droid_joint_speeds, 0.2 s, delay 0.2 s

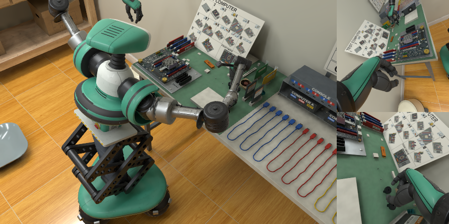R joints 130 67 -108 96 111 -58 -20, 588 -265 910, 0 0 -100, 71 71 0, 19, tips 15 22 125, 15 71 126, 6 43 75, -10 40 66, -21 39 60. L joints 27 126 -7 100 158 -70 -63, 455 364 1025, 1 0 -100, -49 87 0, 13, tips 15 -33 125, 24 -61 126, 7 -61 126, -10 -41 66, -21 -39 59. Torso joints 131. Base. Camera -416 -951 1964, 44 51 -74, 76 -65 -1

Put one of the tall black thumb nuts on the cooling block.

[-0.08, 0.01, -0.01, 0.04, -0.04, 0.09, 0.00, 0.80, 0.000, 0.000, 0.000, 0.000, 0.000, 0.000, 0.000, 0.000, 0.000, 0.000, 0.000, 0.000, 0.000, 0.000, 0.000, 0.00, 0.00, 0.00, 0.00, 0.00, 0.00, 0.00, 0.86, 0.000, 0.000, 0.000, 0.000, 0.000, 0.000, 0.000, 0.000, 0.000, 0.000, 0.000, 0.000, 0.000, 0.000, 0.000, 0.000, 0.000, 0.000, 0.00]
